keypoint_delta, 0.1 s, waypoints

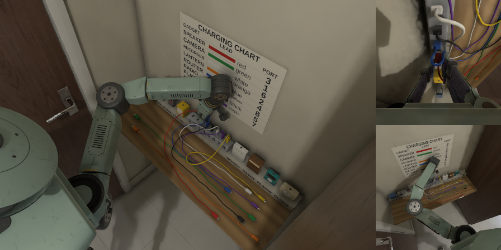R 68 848 716, -19 94 29, -73 7 -68, 15. Base. Camera 960, 1 79 62, 100 -1 0

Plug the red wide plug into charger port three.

R499502501495502492508500504 B500500500
